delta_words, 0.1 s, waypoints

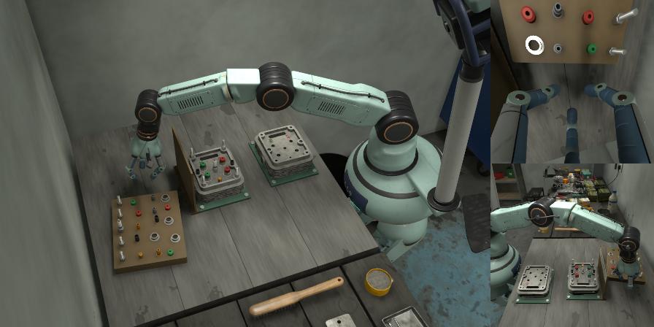R -306 1206 1103, -19 98 -7, -95 -16 27, 43, tips 0 -30 147, 25 15 146, -25 14 146. Base. Camera 1287, 0 73 69, 100 -1 0

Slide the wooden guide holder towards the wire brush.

R down 10 near 5 tipaway 0 close 1t500500500i500500501m499500501 B500500500
